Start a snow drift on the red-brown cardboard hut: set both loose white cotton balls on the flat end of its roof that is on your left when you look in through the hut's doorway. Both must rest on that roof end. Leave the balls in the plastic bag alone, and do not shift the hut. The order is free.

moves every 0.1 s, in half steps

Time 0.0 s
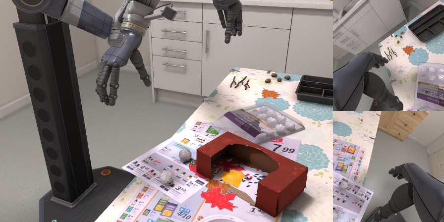C527 R478583441511599500429507430096t515488623i521606624m504606625r487607622l472604602e467569524 L551568506503600491457493410096t515512623i521394624m504394625r487393622l472396602e520498559

R498500501 L498498501
hold
Ri501500500r500489501l500498501
R498498501i502500500m501500500r500458494l502476507
Ri502500500m502500500r502437467l506446496
Rm502500500r503450448l507440468
Rl505462455
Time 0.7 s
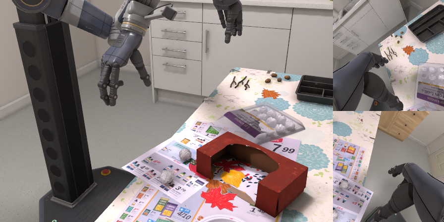C527 R478583441511599500429507430096t515488623i523605624m506606625r489543590l477549597e467569524 L551568506503600491457493410096t515512623i521394624m504394625r487393622l472396602e520498559

Rl501489465
Rl500500486
Rt500501500i500498501m500499500r500501495l500501494
R506516493495494498500t500505501i500492501m500495500e493502509
R520540479487486494500e481512518
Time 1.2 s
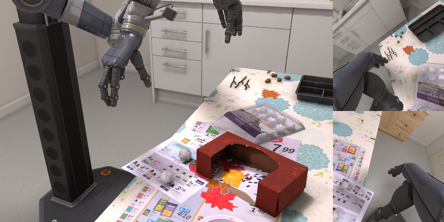C527 R479584441511599499430507429096t515490623i523602625m506605625r490540567l478539560e466569525 L551568506503600491457493410096t515512623i521394624m504394625r487393622l472396602e520498559

R527556472482480492500t500508501m500495500e467534513
R529558471478476489500i501498500m500495500
R529556471478472489500t500502500i501500500m501500500
R528554474477472490500t500508501i500495500m500496500r500500499l500501499
R526556474476472488500t500501500i500499500m500497500
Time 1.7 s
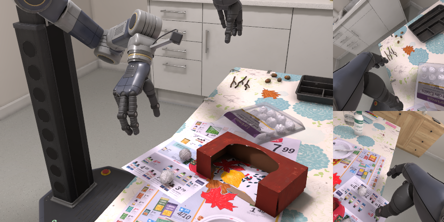C527 R488600432522596483449496414085t515498625i524596625m507599625r490540566l478539560e453582527 L551568506503600491457493410096t515512623i521394624m504394625r487393622l472396602e520498559

R526558472476472488500t500499500m500497500
R526560474479476491500i500502500l501500501
R521562478484480491500r500500501
R514546486489486494500
hold
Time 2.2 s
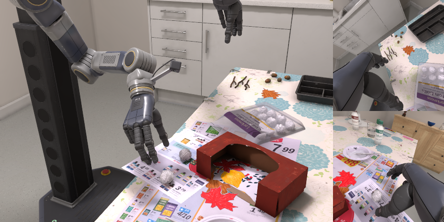C527 R495616425534590473467484407084t515497625i524596625m506596625r490540566l479539560e436595522 L551568506503600491457493410096t515512623i521394624m504394625r487393622l472396602e520498559

hold
hold
hold
R498500501
R499506498t500504500i500495500m500495500
